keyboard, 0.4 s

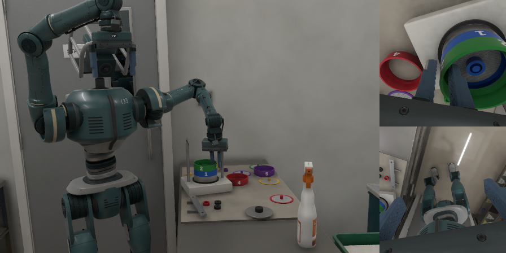R -231 29 1112, 0 100 0, -84 0 -55, 110. L 104 470 1581, 4 99 13, -97 1 25, 18. Base. Camera 601, -1 18 98, 100 3 0

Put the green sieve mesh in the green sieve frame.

L> a1 r16 w1
